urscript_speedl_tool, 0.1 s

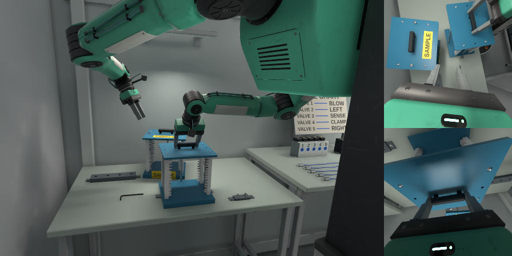R -14 272 896, -11 88 45, -97 0 -24, 80. L -223 177 998, 47 88 -5, -10 0 -99, 40. Base. Camera 499, 1 22 98, 100 -3 0

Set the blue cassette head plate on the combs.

speedl(in_tool([0.004, 0.003, 0.009, 0.05, 0.00, 0.08]), a=5) # right
rq_move(1) # right
speedl(in_tool([0.000, 0.000, 0.000, 0.00, 0.00, 0.00]), a=5) # left
rq_move(161) # left
set_base([0.000, 0.000, 0.00])
